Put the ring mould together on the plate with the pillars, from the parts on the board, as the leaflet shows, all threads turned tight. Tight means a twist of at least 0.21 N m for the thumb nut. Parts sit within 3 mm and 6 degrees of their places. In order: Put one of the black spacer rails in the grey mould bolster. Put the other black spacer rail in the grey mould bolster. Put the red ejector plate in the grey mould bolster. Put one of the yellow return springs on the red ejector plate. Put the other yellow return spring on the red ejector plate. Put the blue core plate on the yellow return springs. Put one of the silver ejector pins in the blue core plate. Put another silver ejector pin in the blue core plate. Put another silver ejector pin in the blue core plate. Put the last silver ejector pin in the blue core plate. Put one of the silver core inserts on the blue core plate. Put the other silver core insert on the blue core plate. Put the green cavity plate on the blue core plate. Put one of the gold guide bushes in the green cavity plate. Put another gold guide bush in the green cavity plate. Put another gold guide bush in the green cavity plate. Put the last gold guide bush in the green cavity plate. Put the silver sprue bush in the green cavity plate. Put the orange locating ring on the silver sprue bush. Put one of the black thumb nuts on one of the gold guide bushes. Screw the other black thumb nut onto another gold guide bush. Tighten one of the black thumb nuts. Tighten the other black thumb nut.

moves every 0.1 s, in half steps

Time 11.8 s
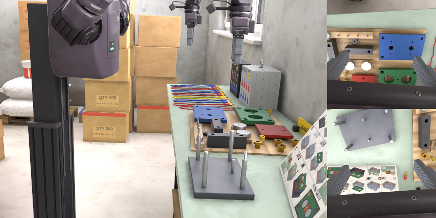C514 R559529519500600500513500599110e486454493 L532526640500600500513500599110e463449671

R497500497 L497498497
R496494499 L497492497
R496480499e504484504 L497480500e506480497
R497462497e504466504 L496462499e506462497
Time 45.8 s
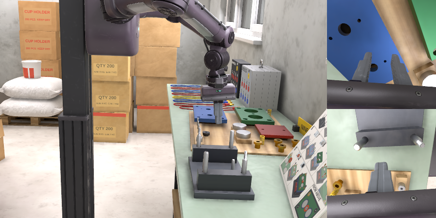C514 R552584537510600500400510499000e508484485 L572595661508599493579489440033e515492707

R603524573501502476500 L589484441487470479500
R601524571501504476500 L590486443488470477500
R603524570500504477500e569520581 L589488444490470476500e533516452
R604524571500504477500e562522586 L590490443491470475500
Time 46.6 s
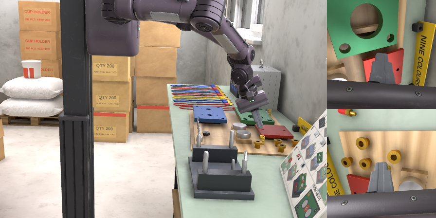C514 R602597571543590498410543503000e534495520 L616592634547588491586452485000e528501685

R593520563500502477500 L563522461498478482500
R578516552500502480500 L541532473500486486500
R564512540498502484500 L520538486500492492500
R546506528500502489500 L506534497
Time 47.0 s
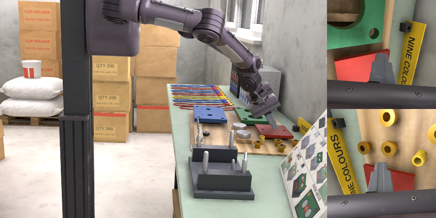C514 R620602583555584497416555505000e536504538 L626600628556582496582443496000e531509671

R528502520500500492500 L499524501
R514500506 L496512501501500499500
hold
R499498496
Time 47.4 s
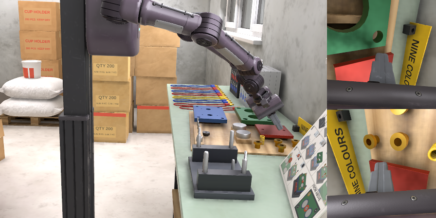C514 R624603586557582497418558505000e536506543 L627603628557582497582443496000e530511669

hold
hold
hold
R497496497
R496496496
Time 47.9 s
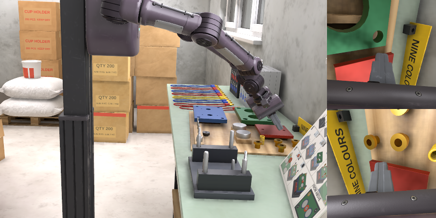C514 R624603585558582497418558505000e536506543 L627603628557582497582443496000e530511669

hold
R497498497
hold
hold
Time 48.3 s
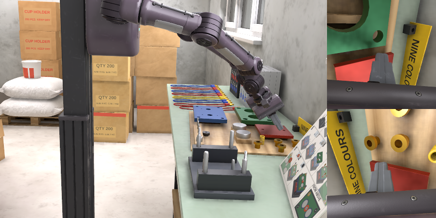C514 R624603585558582497418558505000e536506542 L627603628557582497582443496000e530511669

R496520501 L496520499
R494542503 L496540499
R494544503e489534540 L494542497
R497528503 L496528499
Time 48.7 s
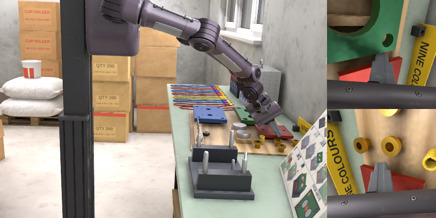C514 R624610586557582497418557505000e535511546 L626610628557582497582443496000e529515665

R497514511501498499500 L496514490497502500500
R496506518503498500500 L493504482494504500500
R496500524506496500500 L494496475494504500500
R496498533508494500500 L494496466494506500500
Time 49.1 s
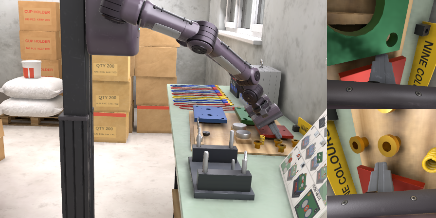C514 R624613587558582498418558505000e534513549 L626612627557582495582443496000e529517663

R496496535 L493496465493506499500
L493496465
hold
hold
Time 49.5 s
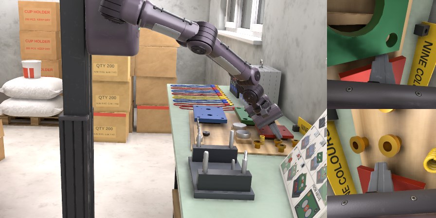C514 R625613587558582497418558505000e534514550 L627612627557582495582442496000e529517663

R492468534 L491470463
R489444534508492500500 L485446463493504501500
R478444531510482498500 L463446461492494500500e507468530
R458464529508470500500 L432466458493484499500
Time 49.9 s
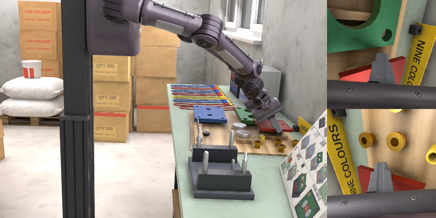C514 R623606587557582501418557500000e536507543 L622606627557582499582443501000e530512669

R445478527508464500500 L413478454493476499500
R442486527508460500500 L408484451492472500500
R439492530508458500500 L408490451492470500500
R438494535510458501500 L409490453491470497500
